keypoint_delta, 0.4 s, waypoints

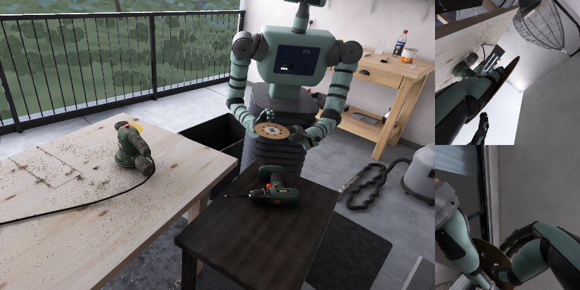R 228 458 957, -3 -8 -100, 6 -100 7, 23, tips 13 21 104, 20 57 105, 4 56 105. L 243 415 920, -43 -89 -12, 85 -45 28, 25, tips 46 -87 63, 23 -121 81, 3 -129 86. Camera 1434, 4 51 86, 100 -7 0

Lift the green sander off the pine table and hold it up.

R500501509501496500500505499t499502500i498499500m499501500 L500500500496502499504498501t500500500i500500500
